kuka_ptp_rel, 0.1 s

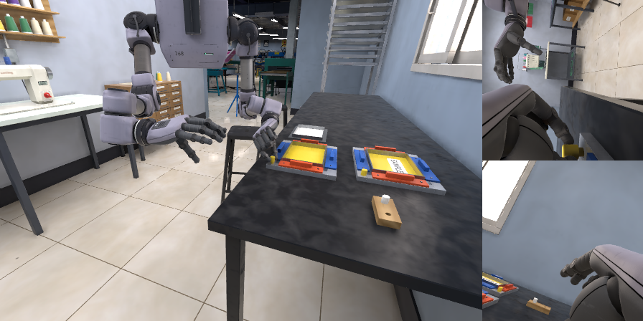R joints 38 -8 65 77 -76 -61, 617 56 931, 0 78 -62, 34 58 74, 96, tips 15 -12 123, 26 105 124, 5 106 125, -16 106 122, -40 102 103. L joints -14 4 123 21 -46 -71, 477 261 838, 68 30 -67, -55 81 -19, 3, tips 15 -32 124, 21 -58 126, 5 -44 65, -12 -42 58, -28 -39 52. Torso joints 422. Base. Camera 1167 78 1132, -91 11 -40, 11 99 2

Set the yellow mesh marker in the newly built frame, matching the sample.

L: PTP_REL {A1 -0.02, A2 -0.05, A3 -0.24, A4 0.08, A5 0.24, A6 -0.17}
L: GRIP(0.0)
